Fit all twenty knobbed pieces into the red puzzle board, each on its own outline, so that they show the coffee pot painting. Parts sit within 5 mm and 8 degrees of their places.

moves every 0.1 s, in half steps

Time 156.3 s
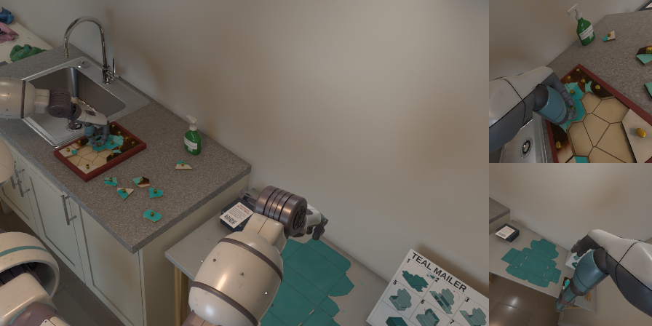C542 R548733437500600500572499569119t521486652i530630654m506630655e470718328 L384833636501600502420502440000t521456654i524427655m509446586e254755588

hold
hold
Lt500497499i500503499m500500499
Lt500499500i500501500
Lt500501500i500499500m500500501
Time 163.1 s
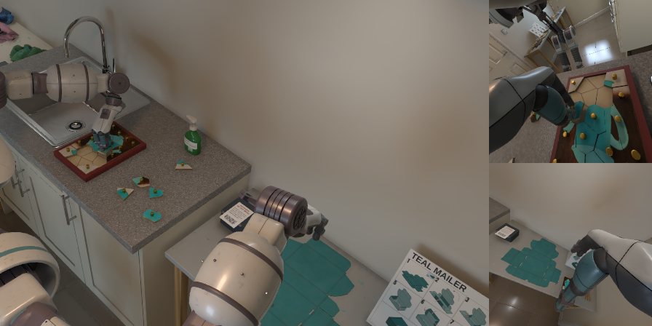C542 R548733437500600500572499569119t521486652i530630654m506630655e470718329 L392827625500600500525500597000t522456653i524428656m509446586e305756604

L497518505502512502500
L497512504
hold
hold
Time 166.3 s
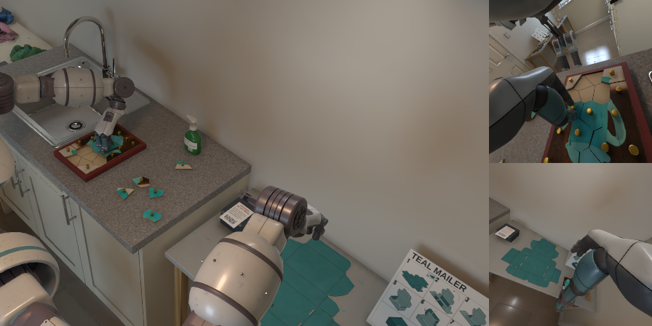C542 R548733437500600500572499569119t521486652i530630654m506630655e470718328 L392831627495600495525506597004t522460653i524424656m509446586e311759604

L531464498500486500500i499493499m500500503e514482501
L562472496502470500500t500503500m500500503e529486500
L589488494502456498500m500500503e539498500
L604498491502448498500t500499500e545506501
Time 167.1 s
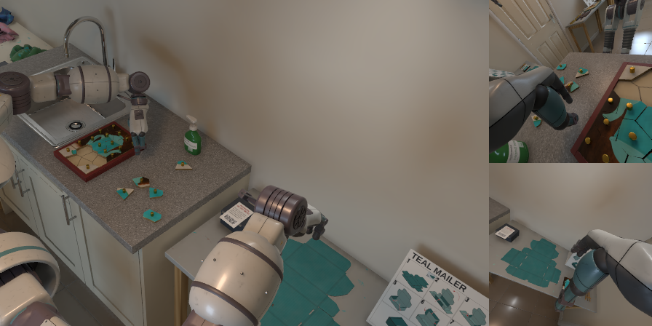C542 R548733437501600500572499569119t521486652i530630654m506630655e470718329 L426826624497600496468503595014t521466653i523417655m508446593e326758604

L606500491505446497500e531500496
L606500491503448496500e533498497
L606502491503448496500e535496497
L606502493504446499500
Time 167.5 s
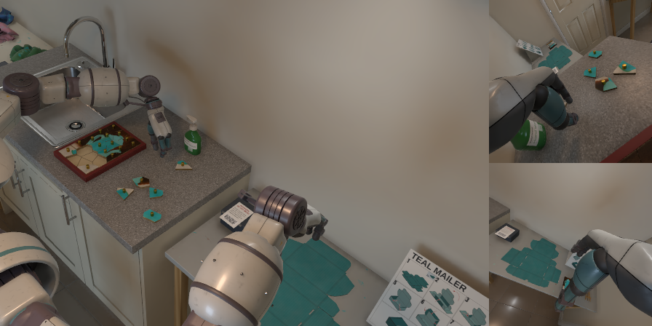C542 R548734437500600500572500569119t521486652i530630654m506630655e470718329 L448826622499600497435501576014t521466653i523417655m508446593e334757603

L604502493504448499500
L587514493504456499500
L566528495502466498500
L540532496503480496500e519506496
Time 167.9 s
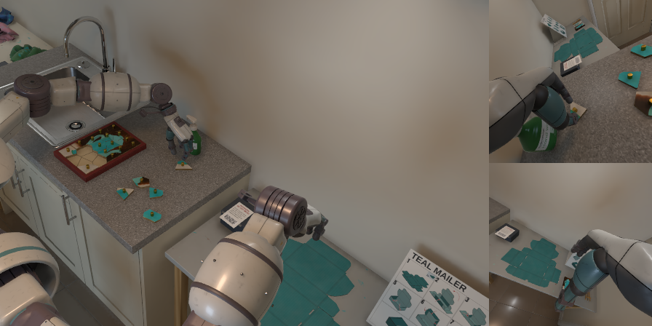C542 R548733436500600500572499569119t521486652i530630654m506630655e470718329 L467829620498600499414499552014t521466653i523417655m508446593e343757601

L518530500503490496500
L506520501
L500514500
hold
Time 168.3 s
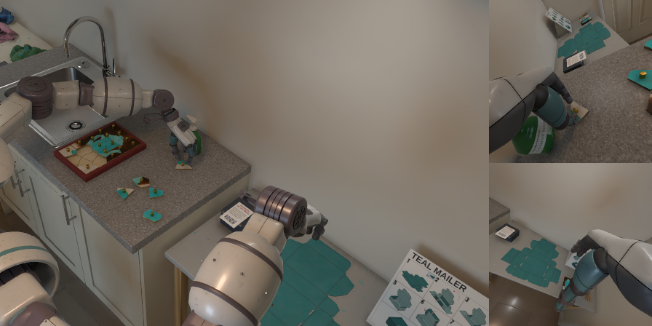C542 R548733437500600500572499569119t521486652i530630654m506630655e470717328 L469833620499600500412499548014t521466653i523417655m508446593e345758600

hold
hold
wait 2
L498508500t500497500i500503500
L498514498t500496500i500505500
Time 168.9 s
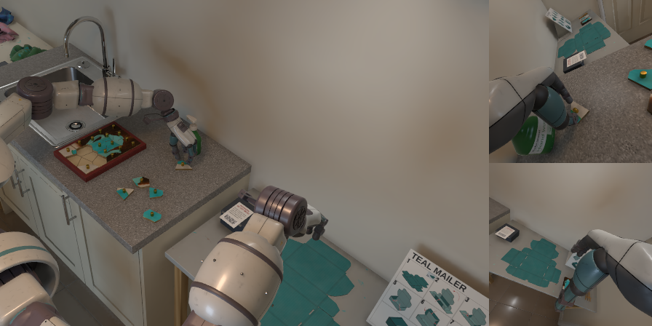C542 R548733437500600500572499569119t521486652i530630654m506630655e470717328 L469834620500600500412500548013t522466653i523418655m508446593e344759600

L498518498t500496500
L500516500t500496500i501505500
L500514500t500497500i501505500
L500510500t500497500i501505500
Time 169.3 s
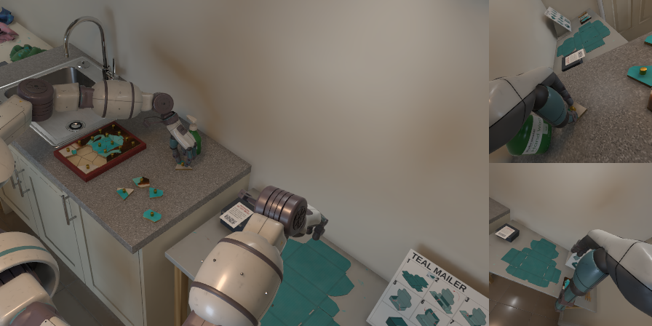C542 R548733437500600500572499569119t521486652i530630654m506630655e470717328 L469837620499600500412500548005t522461653i524424655m508446593e345761600

L500506500t499497500i500505500
Lt499496500i500505500
Lt500496500i501505500
Lt500501500i500501500
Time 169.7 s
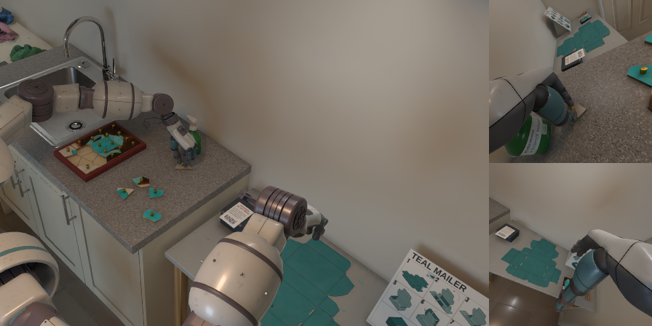C542 R548733436500600500572499569119t521486652i530630654m506630655e470717328 L469837620500600500412500548000t521458653i524428656m508446593e345761600

Lt501497499i501504498m500500498
Lm501500496
L498496502t501496499i501505499
L498484502t500496499m500500496
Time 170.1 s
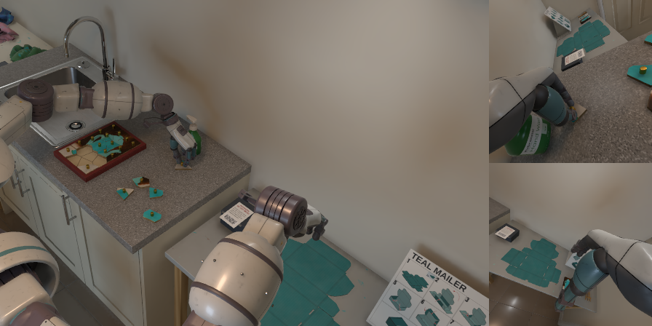C542 R548733437500600500572499569119t521486652i530630654m506630655e470717328 L469837620499600500412500548000t522458653i525429655m509446589e344761600

L496462501m500500497e493474505
L484446499500504500500m500499497e484466507
L452444496500512500500
L419454496500518500500
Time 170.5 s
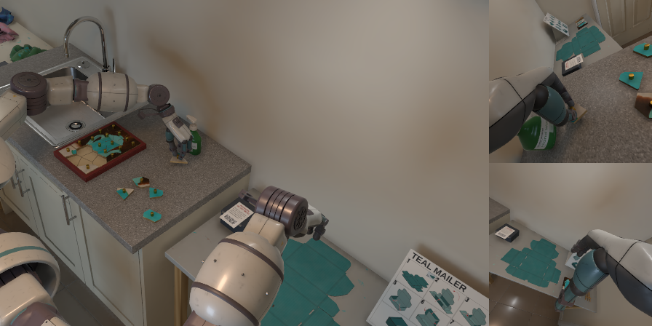C542 R548733436500600501572499569119t521486652i530630654m506630655e470718328 L462827620500600501415499553000t521458653i525429655m509445586e339755602

L395476495500522502500
L387490495498524502500e408494510
L383500494498526502500e409498508
L385500493498526502500e408498501
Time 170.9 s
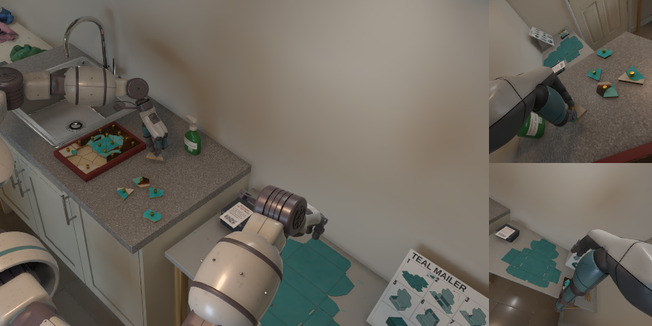C542 R547733437500600500572499569119t521486652i530630654m506630655e470718328 L439825619500600501425499567000t521458653i525429655m509445586e320754604

L384504490498526502500e414502501
L385496493498526502500e411498494
L381504494498526502500e416504493
L385498495500526502500e417500489
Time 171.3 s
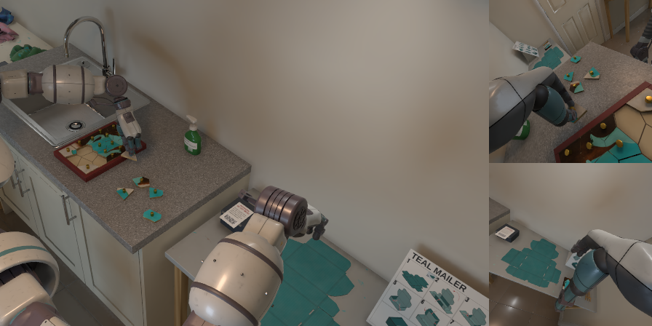C542 R548733437500600501572499569119t521486652i530630654m506630655e470717328 L415825617500600501439500579000t521458653i525429655m509445586e301754603

L383502492499526504500e421502488
L385500495498526502500e420500483
L385500495498526502500e424498482
L385500495500526502500e423498478
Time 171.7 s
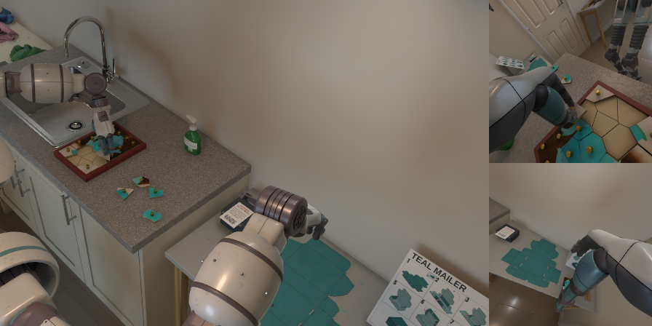C542 R548733437500600501572499569119t521486652i530630654m506630655e470718328 L391825616500600501454499589000t521458653i525429655m509445586e283754600

L383502492499524504500e425500476
L387500493497524504500e432500476
L403508494498522502500e443502478
L425514497500518502500
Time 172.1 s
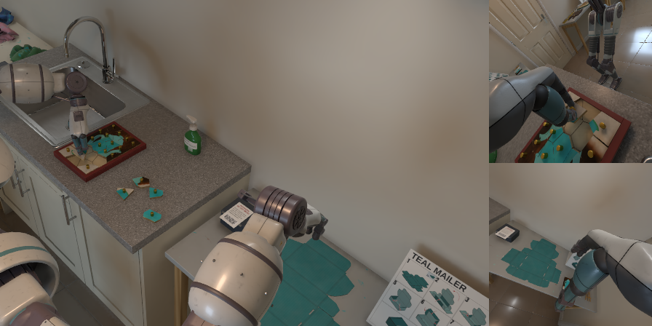C542 R547733437501600501572499569119t521486652i530630654m506630655e470718328 L369825615500600501469499595000t521458653i525429655m509445586e268754595

L454522497t502496500
L478524498499504504500
L492520500500502502500
L498510502
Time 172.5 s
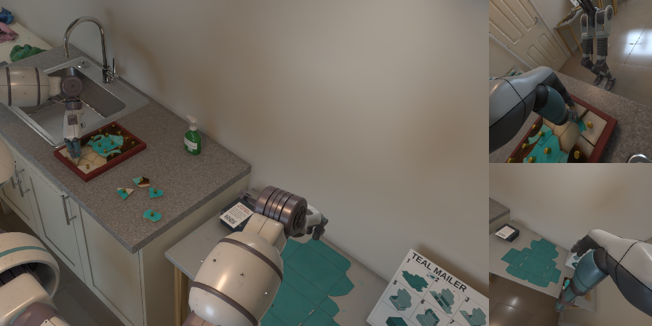C542 R548733437500600500572499569119t521486652i530630654m506630655e470718328 L365830615499600501473499596000t522458654i525429655m509445586e265755594

hold
hold
hold
hold
hold
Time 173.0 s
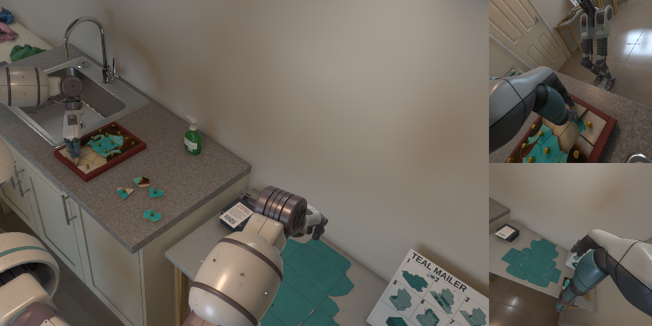C542 R548733437500600500572499569119t521486652i530630654m506630655e470718329 L364830615499600501472499596000t522458654i525429655m509445586e265755594

L500502500500502500500
L500502498498506500500
L501500496498508500500
L502500498500510500500
